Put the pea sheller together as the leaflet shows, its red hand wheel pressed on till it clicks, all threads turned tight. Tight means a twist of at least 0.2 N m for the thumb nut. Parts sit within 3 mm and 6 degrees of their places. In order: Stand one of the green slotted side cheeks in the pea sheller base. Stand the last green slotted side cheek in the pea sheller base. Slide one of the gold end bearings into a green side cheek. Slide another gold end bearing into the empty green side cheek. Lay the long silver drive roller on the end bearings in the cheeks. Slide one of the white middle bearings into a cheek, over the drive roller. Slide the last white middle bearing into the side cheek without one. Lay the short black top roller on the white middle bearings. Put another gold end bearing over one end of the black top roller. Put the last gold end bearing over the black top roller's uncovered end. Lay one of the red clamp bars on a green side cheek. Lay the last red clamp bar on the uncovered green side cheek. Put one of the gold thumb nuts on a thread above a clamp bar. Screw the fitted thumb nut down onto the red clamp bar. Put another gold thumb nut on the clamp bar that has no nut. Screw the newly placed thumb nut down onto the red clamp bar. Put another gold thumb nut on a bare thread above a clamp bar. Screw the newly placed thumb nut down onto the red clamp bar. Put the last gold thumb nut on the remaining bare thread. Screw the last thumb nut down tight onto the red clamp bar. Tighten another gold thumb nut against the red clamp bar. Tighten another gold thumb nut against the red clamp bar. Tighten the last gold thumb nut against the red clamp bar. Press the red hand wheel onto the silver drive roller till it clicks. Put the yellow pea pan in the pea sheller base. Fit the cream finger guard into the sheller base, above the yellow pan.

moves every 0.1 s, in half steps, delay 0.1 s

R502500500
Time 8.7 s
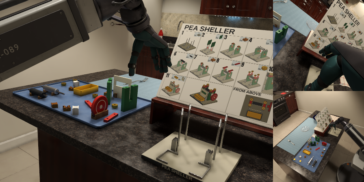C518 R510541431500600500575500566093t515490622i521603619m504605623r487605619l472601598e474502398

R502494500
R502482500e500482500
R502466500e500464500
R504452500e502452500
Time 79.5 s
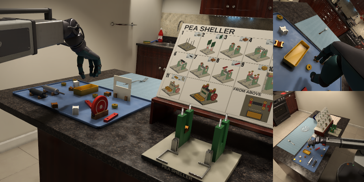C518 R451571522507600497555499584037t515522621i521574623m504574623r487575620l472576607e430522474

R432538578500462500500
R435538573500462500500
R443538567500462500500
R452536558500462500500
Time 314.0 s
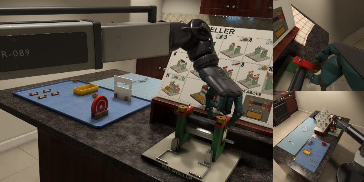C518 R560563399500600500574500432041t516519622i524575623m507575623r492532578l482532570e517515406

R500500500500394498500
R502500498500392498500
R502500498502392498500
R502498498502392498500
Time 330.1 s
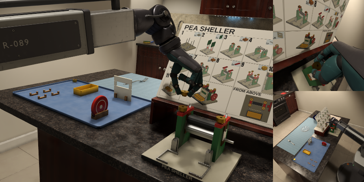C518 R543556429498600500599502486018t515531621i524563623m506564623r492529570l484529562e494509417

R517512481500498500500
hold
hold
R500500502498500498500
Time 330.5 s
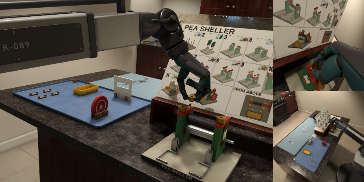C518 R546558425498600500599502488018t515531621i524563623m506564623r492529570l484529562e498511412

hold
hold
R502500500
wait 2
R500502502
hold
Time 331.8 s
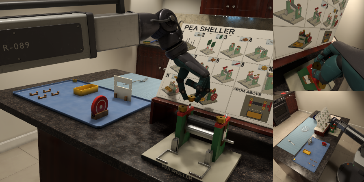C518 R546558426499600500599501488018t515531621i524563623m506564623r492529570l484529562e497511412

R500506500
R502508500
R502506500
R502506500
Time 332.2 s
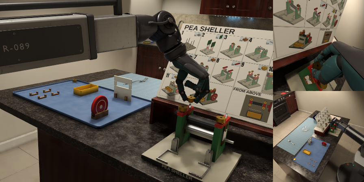C518 R545559426501600503599499488018t515531621i524563623m506564623r492529570l484529562e496512411

R502508500
R502510500
R500510500
R500508500
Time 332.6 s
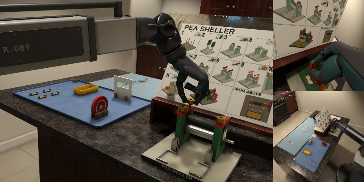C518 R545560426501600503599499488018t515531621i524563623m506564623r492529570l484529562e496514411

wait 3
Rt501510497i499495499m500494498r500500498l500500502
Rt500503499i500498499m500498499r500500499l500500501
Rt500499500i500501500m500501500r499500500l501500500
Rr499500500l501500500
Rt500499500i500501500m500501500r500500499
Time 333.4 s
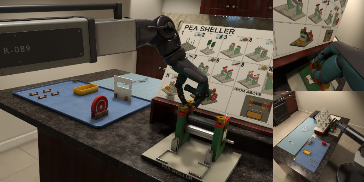C518 R545562426501600503599499488021t515530622i524565623m506566623r492529571l484529562e496515411

Ri500501500r500500499
Rt500497500i500503500m500503500
Rt500494500i500506500m500506500r500501502l500500502
Rt500492500i500508500m500508500r500501503l499501504
Rr499502505
Ri500504500r500501503l499503506
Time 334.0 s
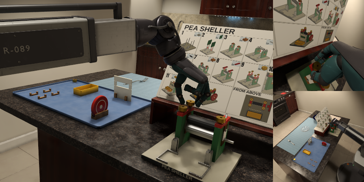C518 R545561426501600503599499488033t515524622i524571623m506572623r492529572l483529563e496515411

Rr500501503
R506500500r500501502l500502504
R519500490498500502500
R533498485496500504500r500500501l500501502
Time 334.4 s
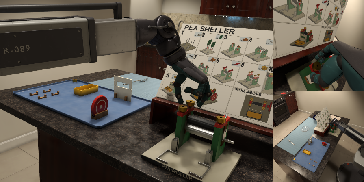C518 R546561426501600503599499488039t515521622i524575623m506575623r492531577l482532569e496515411

R528498500
R518498519
R520500527t502507500l500500501
R532502522t504509499
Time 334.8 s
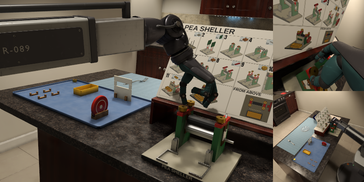C518 R550561426499600501599501488047t512513622i524575623m506575623r492531578l482533570e501514412

R539502507t504512499
R540502493t501514498
R530500478t498512498
R518500471t498504499
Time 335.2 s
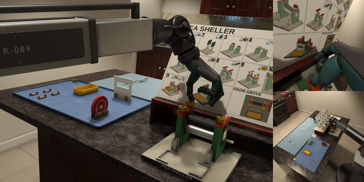C518 R556561428499600501599501488039t518521622i524575623m506575623r492531578l482532571e507514414

R502500470t498497501
R488502473t499495501
R475500484
R467500495
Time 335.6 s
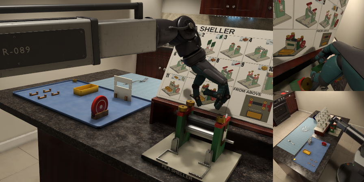C518 R557561422499600501599501488038t515522622i524575623m506575623r492531578l482532571e508514409

R467500509t500497500
R469502520
R482502531t503492501
R499500536t506492502
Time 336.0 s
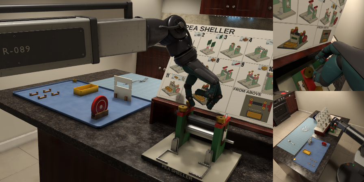C518 R551561422500600501599501488035t510525621i524575623m506575623r492531578l482532571e502514409

R517500535t510495502
R530502526t512502501
R541502511t510507500
R542502495t505510499
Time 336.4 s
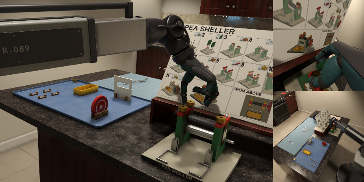C518 R552561428499600501599501488050t516510623i524575623m506575623r492531578l482532571e504514414

R531502480t501508499
R516502473t497504499
R500500470t495501500
R488500473
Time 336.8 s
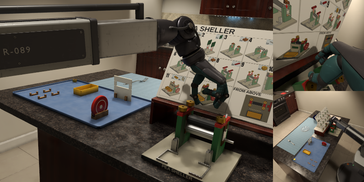C518 R558561425499600501599501488039t520521622i524575623m506575623r492531578l482532571e509514412

R475500482t497499500
R467500495t498498500
R467500509t498496500
R472500522t500493501
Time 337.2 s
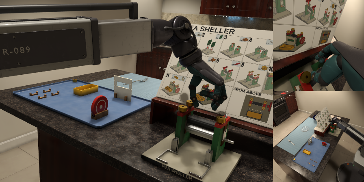C518 R554561421499600501599501488035t514525621i524575623m506575623r492531578l482532571e505514408

R482500531t502492501
R497500536t506492501
R517502535t509496501
R530502526t511502501
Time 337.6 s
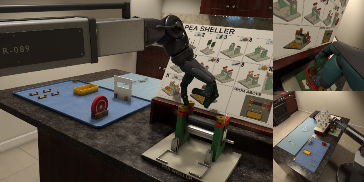C518 R550561425499600501599501488045t508515622i524575623m506575623r492531578l482532571e501514412

R541502511t509506500
R542502493t504509499
R533502479t501508499
R518500473t498506499
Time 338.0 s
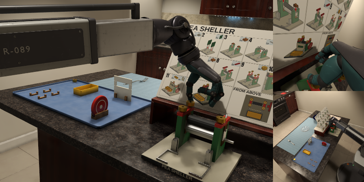C518 R556562428499600501599501488044t520516623i524575623m506575623r492531578l482532571e507514414

R500500472t496502500
R486500473t496500500
R475500482t497499500
R467500495t498497500
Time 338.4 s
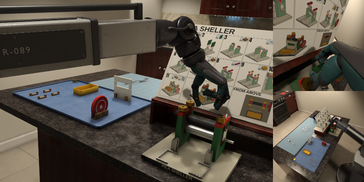C518 R557562422499600501599501488038t517523622i524575623m506575623r492531578l482532571e508514409

R467502509t499496500
R472502522t500493501
R484502531t502492501
R497500536t506492502
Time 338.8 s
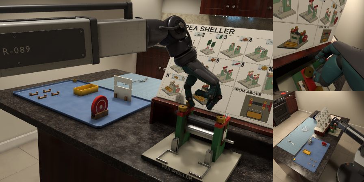C518 R551562422500600501599501488036t509524621i524575623m506575623r492531578l482532571e502514409

R502500528t510496501
Rt512502501
Rt509505500
Rt505506500
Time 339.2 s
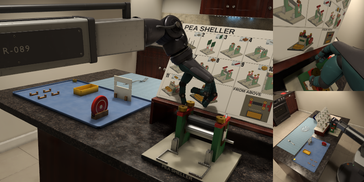C518 R550561427499600501599501488047t516513623i524575623m506575623r492531578l482532571e501514413

Rt501505499
Rt499505499
R510500503t498505499
R523500510t497505499
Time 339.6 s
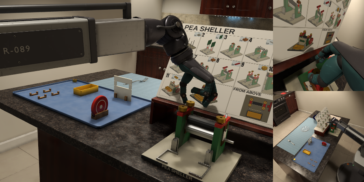C518 R550562427499600501599501488043t520517622i524575623m506575623r492531578l482532571e501514413

R533502509t496506499
R538502499t496508499
R535502485t495506499
R524500474
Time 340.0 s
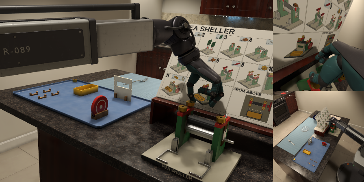C518 R556562428499600501599501488038t517522622i524575623m506575623r492531578l482532571e507514415

R510500471t498499500
R494500470t500497501
R480500477
R469500488
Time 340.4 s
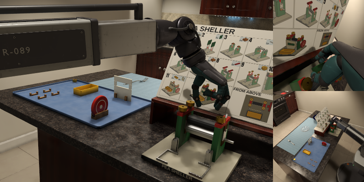C518 R557562422499600501599501488038t514522622i524575623m506575623r492531578l482532571e508514410

R466502501t501498500
R469502516t501496500
R478500528t502494501
R491500535t505493501
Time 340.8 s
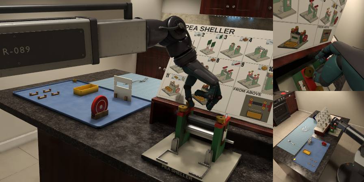C518 R551562422500600501599501488036t509524621i524575623m506575623r492531578l482532571e502514409

R507500536t509494501
R525502532t512500501
R538502519t511505500
R542502503t506508499
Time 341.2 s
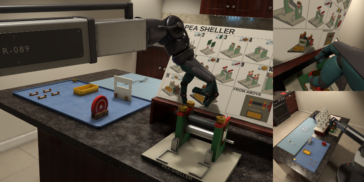C518 R552562428499600501599501488048t517512623i524575623m506575623r492531578l482532571e503514414

R537502485t502507499
R524502474t499505499
R510500471t496502500
R494500470t495500500
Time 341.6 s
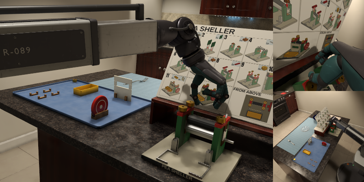C518 R558562425499600501599501488039t520521622i524575623m506575623r492531578l482532571e509514413

R480500477
R469500488
R466500503t499497500
R467502517t499494501
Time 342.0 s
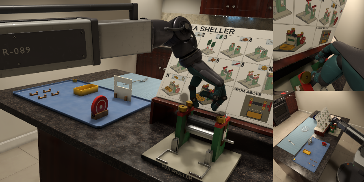C518 R554562421500600501599501488034t514526621i524575623m506575623r492531578l482532571e505514408

R476502528t501492502
R491502535t504491502
R507500536t509493502
R525502532t511499501
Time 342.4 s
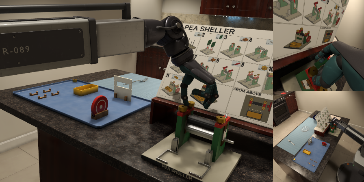C518 R550562425499600501599501488046t507514622i524575623m506575623r492531578l482532571e501515411

R535502517t511505500
R542502501t507509499
R537500485t502509499
R524500476t499507499
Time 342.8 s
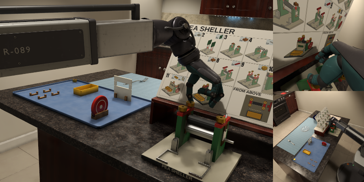C518 R557562428499600501599501488043t520517622i524575623m506575623r492531578l482532571e507514414

R508500471t496502500
R494502470t495500500
R480500477
R469500488
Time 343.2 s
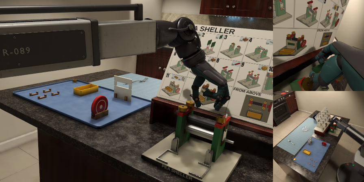C518 R557562422499600501599501488038t516522622i524575623m506575623r492531578l482532571e508514410

R466500503t499497500
R467502517t499494501
R475502520t501492501
Rt505491501
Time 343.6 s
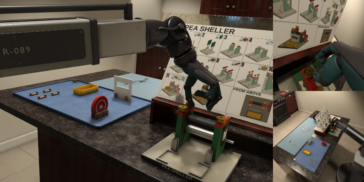C518 R551562422499600501599501488036t509524621i524575623m506575623r492531578l482532571e502515409

Rt508493501
R502500506t508496501
Rt507499501
Rt507502500
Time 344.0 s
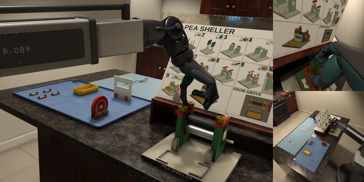C518 R550562423499600501599501488046t513515622i524575623m506575623r492531578l482532571e501515410

Rt506504500
Rt505505500
Rt504507500
R502500506t504508499
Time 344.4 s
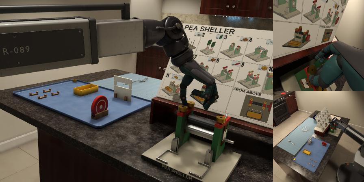C518 R550562423499600501599501488046t515514623i524575623m506575623r492531578l482532571e501515410

R505500518t504508499
R510502529t504509499
R520502531t504510499
R532502522t504512498
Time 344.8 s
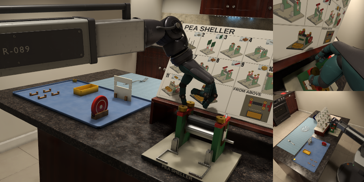C518 R550562427499600501599501488046t517515623i524575623m506575623r492531578l482532571e501515412

R540500505t501512498
R539500491t499509498
R529500482t497500500
R516502475t497495501
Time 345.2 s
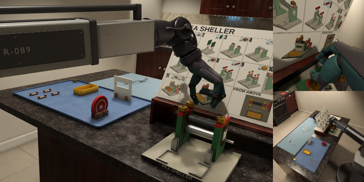C518 R557562427499600501599501488034t519526621i524575623m506575623r492531578l482532571e508514414

R502502470t497494501
R488500473
R475500482
R467500495
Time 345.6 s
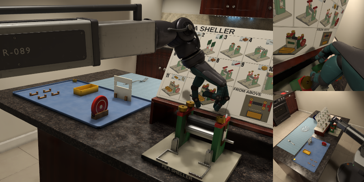C518 R557562422499600501599501488037t516523621i524575623m506575623r492531578l482532571e508515409

R467500509t500496501
R470500522t501493501
R482502531t503492502
R499502538t507491502
